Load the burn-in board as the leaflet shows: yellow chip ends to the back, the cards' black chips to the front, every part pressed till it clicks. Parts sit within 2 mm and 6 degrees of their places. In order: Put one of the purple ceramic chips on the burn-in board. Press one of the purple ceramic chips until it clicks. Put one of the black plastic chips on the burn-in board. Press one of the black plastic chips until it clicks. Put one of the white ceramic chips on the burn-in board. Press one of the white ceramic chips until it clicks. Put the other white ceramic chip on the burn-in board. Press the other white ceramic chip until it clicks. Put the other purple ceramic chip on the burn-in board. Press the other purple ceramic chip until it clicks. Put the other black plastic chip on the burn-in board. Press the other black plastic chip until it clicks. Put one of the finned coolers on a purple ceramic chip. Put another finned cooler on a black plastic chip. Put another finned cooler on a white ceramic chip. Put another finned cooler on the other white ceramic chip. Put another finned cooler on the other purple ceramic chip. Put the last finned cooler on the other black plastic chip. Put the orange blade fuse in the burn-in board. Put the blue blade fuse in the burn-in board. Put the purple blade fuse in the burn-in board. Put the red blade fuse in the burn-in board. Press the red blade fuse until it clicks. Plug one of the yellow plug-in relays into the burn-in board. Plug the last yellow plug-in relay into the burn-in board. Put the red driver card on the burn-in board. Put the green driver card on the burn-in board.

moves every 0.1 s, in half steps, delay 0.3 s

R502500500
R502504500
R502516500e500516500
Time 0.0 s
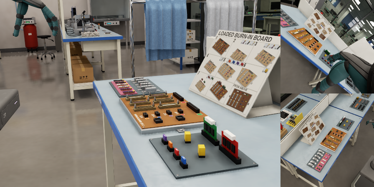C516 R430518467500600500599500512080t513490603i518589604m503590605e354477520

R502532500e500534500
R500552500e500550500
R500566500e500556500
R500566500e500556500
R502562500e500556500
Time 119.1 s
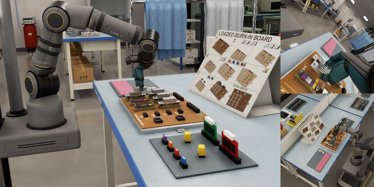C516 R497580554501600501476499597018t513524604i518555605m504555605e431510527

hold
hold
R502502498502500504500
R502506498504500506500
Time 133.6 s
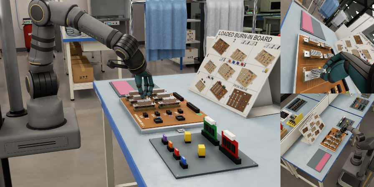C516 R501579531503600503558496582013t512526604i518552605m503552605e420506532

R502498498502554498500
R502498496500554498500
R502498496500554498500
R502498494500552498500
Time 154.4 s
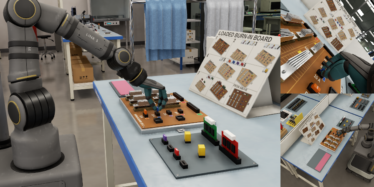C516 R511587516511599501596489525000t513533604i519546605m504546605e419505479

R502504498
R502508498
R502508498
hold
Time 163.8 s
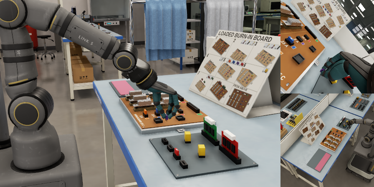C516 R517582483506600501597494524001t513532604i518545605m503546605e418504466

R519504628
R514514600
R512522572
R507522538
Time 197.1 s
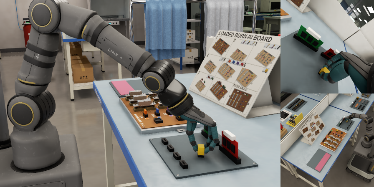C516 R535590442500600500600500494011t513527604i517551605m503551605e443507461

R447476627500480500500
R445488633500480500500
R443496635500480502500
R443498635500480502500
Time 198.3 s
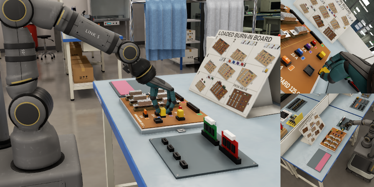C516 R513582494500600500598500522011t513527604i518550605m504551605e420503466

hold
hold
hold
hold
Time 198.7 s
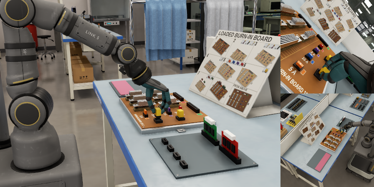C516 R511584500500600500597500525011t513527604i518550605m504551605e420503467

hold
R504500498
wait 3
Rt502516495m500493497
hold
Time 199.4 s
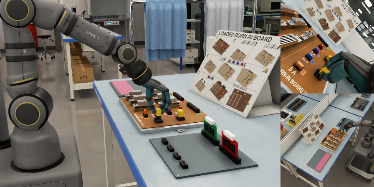C516 R511584500499600500597501525011t513527604i518550605m504551605e420503467

R500500498500500498500
R498504498502496490500
R498510500502494484500
R498516500502494486500
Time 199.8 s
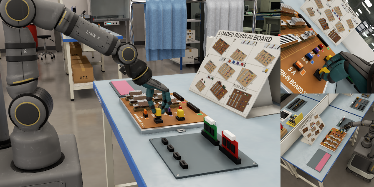C516 R511584500500600500597500525011t513527604i518550605m504550605e420503467

R500518500
R500514500
hold
hold
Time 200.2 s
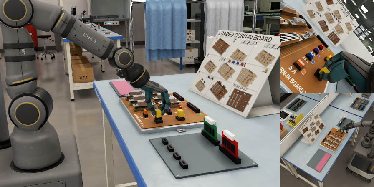C516 R511586500506600501596494527011t513527604i518550605m504550605e419504467

hold
R502512498t503520493i499488496m500493497
R500520498t504531485i498480491m500489495
R500530498t505536480i498476488m500486493
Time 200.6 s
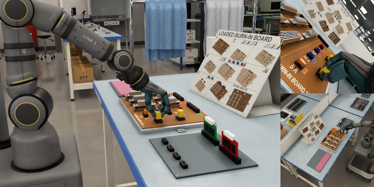C516 R511587500507600501596493527011t513527604i518550605m504550605e419503467

R500534500500500500500t505536480i497476487m501486493
R500534500
Rt505536480
hold
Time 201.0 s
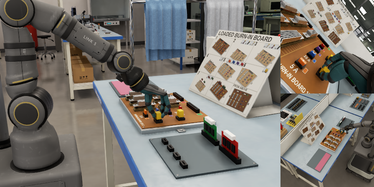C516 R511588500508600501596492527009t513528604i519550605m502550605e420503467

hold
hold
R500514496
R500500496t503529486i498483492m500491496
R500498496t501511497i499494498m500497499
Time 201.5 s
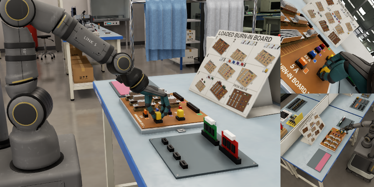C516 R511589500509600501596491527009t513527604i519548604m505549604e421503468

Rt500499500i500501500m500500499
Rt500499500m500501500
Rt500498500i500501500m500501500
Rt500498500i500501500m500502500
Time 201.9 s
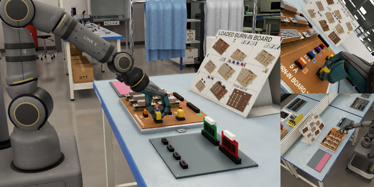C516 R511588500508600501596492527011t513526604i519550605m505550605e420504467

Rt499494500i500505500m500505500
R500500500t499495500i499507500m499507500
Rt500497500i499507500m499505500
Ri499503500
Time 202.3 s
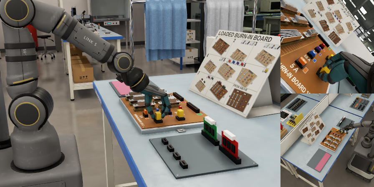C516 R511588500507600501596493527016t513524604i519552605m505552605e420504467

R502496500
R502474498t500501500
R508448492t500502500i500499500m500499500
R523426468t500505499m499500500
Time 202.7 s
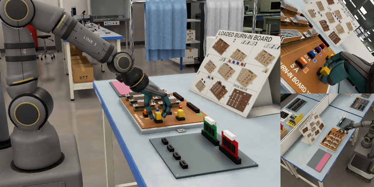C516 R511588500507600501596493527026t513520604i518559605m504558605e420503467

R543420439500502502500t501513497i500494499m500497500
R562432411t500502499i500499500m500500501
R576450392t501508498i500495499m500497499
R584472382500502502500t499493502i500502501m500501501
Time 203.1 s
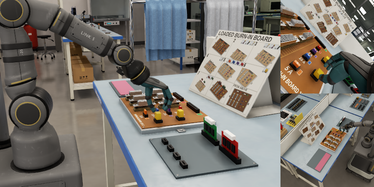C516 R513581498508600501596492527022t513523604i518558605m503557605e417504466

R587488376500502502500m500501500
R587498374
R587500374500502502500
R587502374
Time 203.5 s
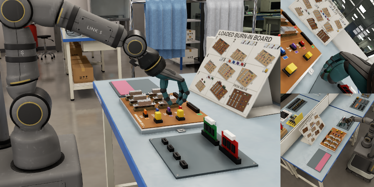C516 R524573482506600501596494526016t513526603i518555605m504556605e421503464

R587502374
R585506378500502500500
R582510384
R566516405
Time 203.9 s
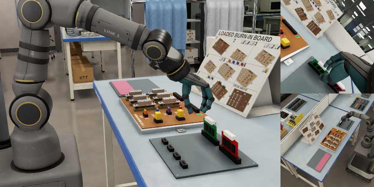C516 R538573462504600501597495525022t512522605i518557605m504557605e435505465

R550518427
R529514455
hold
R506504492
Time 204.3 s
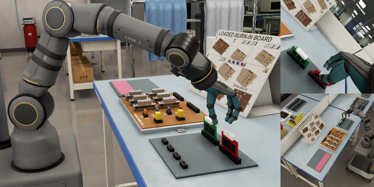C516 R550574444504600502597496525023t512522605i518557605m504557605e451510462

hold
hold
hold
hold
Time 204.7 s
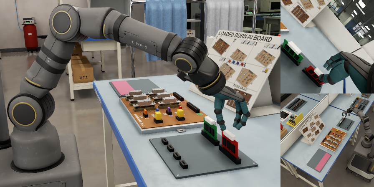C516 R553576440504600501597495525023t512522605i518557605m504557605e456513460

hold
R498498502
hold
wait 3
R502506500498500506500
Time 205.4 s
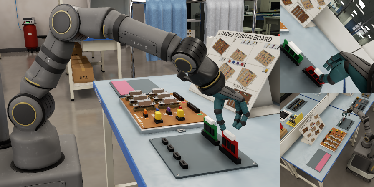C516 R553576441505600501597495525023t512522605i518557605m504557605e456513460

R504514500498500510500
R504528500
R502534500498500506500
R500528500
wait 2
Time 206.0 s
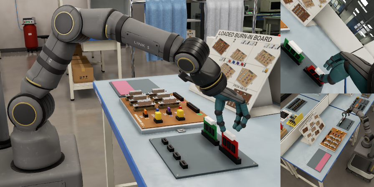C516 R553577441501600501597499525023t512522605i518557605m504557605e457514460

Rt500504500i500497500m500498500
Rt500506500i500495500m500496500
Rt500506500i500495500m500496500
Rt500506500i500495500m500495500
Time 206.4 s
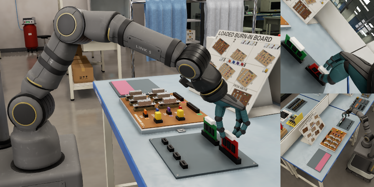C516 R553581441500600500597500525023t512522605i518557605m504557605e458514460

Rt500505500i500495500m500495500
Rt500505500i500494500m500495500
Rt500500499i500499499m500495500
Rt501506498i500496498m500500499
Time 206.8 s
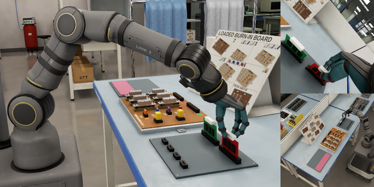C516 R553581441500600500597500525012t513528605i518552605m504553605e458514460

Rt501513495i499493497m500499498
Rt502519493i499490496m500497498
R500496500i499489496
R500476500m500495498
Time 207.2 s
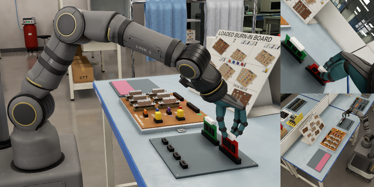C516 R553581441500600500597500525009t512527605i518549605m504549606e458514460

R500448504
R498416518
R495398538t502516494
R489404570
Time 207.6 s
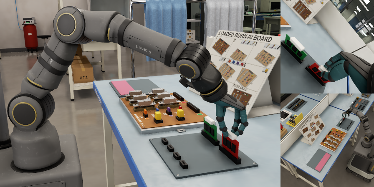C516 R553580441500600500597500525007t513530604i517550605m503550605e458514460

R486428600
R483458626
R481480638
R479492642
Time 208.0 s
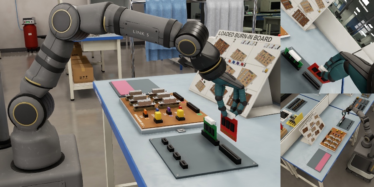C516 R552567445500600500597500525007t512530604i517549605m503550605e454512462

R479498642
R479500644
R481500644
R481500644
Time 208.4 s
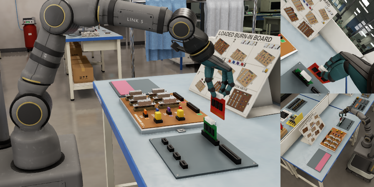C516 R549561466500600500597500524007t512530604i517549605m503550605e447508467

R479498644
R479498644
R479498644
R481498642
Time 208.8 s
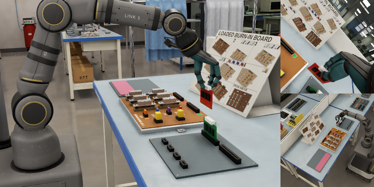C516 R546561489500600500597500524007t512530604i517549605m503550605e444507472

R479500642
R479500642
R479500644
R479500642
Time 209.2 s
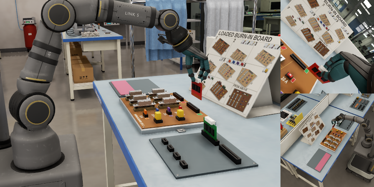C516 R542561512500600500597500525007t512530604i517549605m503550605e444508477

R479500642
R479502642
R481508640
R483532626
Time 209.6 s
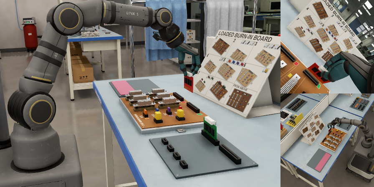C516 R539561534500600500597500525007t512530604i517549605m503550605e447512486

R484554608
R490568574
R493564544
R498546518
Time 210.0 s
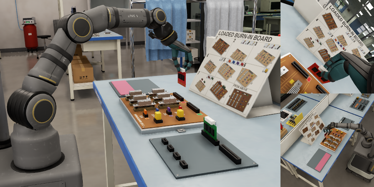C516 R536562557500600499597501524007t512530604i517549605m503550605e451520498

hold
hold
R500500498
hold
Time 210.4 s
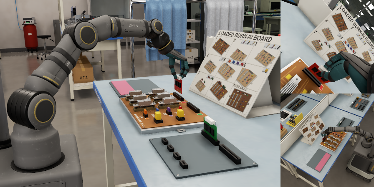C516 R534573567500600500597500525007t512530604i517549605m503550605e452525504

hold
R500502496502500498500
R500506494504502496500t501516495
R500510494
R500512496
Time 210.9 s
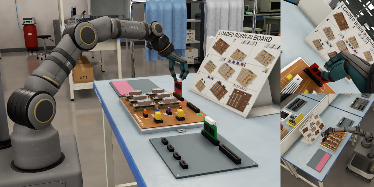C516 R534574567500600500597500525007t512530604i517549605m503550605e452525504

R500514496
R500514498
hold
hold
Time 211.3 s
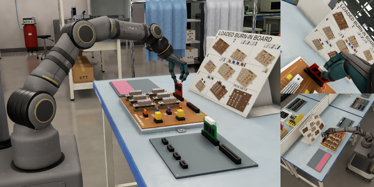C516 R534575567502600502597498524007t512530605i517549605m503550605e451524503

hold
R502518496t502520492i499486495m500494498
R502528496t504531484i499479490m501490495
R502536496t505536479i499475487m501488494
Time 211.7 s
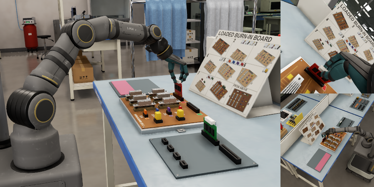C516 R534576567502600502597497524007t512530605i517549605m503550604e451524504

R504538496t506536478m501487494
R502532496i499475486
Rt505535479i498474486
Rt506536478m499488494
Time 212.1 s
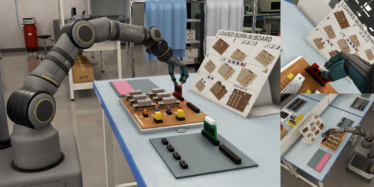C516 R534578567502600502597497524005t512531604i518549605m504550604e451524504

hold
hold
R500510500
R500500500t504528485i498480491m501491496
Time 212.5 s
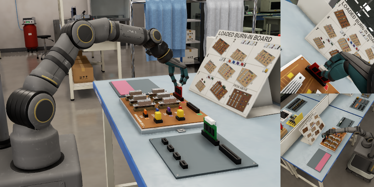C516 R534579566503600502597497524005t512532604i518549605m504550604e451524504

R500498500t501510497i499493498m501497499
Rt500499500i500501500m500501500
Rt500499500
R500500498t500499500i500502500m500502500
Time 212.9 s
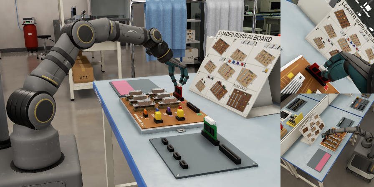C516 R534579566502600502597498524006t512531604i518549605m503550604e451524504

Rt500498500i500502500m500502500
Rt500493500i500505500m500506500
Rt501492499i500506499m500507500
Rt501494500i500504500m500504501
Rm501500501
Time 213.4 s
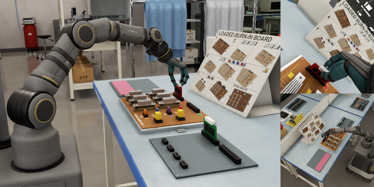C516 R534579566502600502597498524011t512528605i518552606m503553605e451524504

R502494498
R502474496
R502452490
R505438462
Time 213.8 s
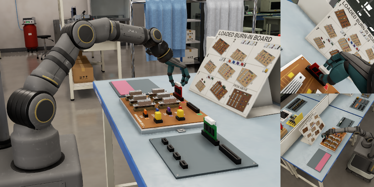C516 R534579566502600502597498524024t513521604i518557606m503558605e451524504

R508438428
R514456394
R515474372
R515490360500500500500
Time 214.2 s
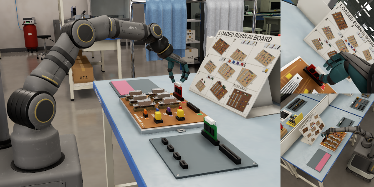C516 R534573565502600502597498524023t513521605i518557606m504557606e451523502

R515498356
R515500356
R517500356
R517500356500500498500
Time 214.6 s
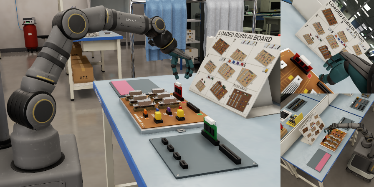C516 R537568547502600502597498524023t513521605i518557606m504557606e447514492

R517500356
R515500358
R515500358498500500500
R517500358
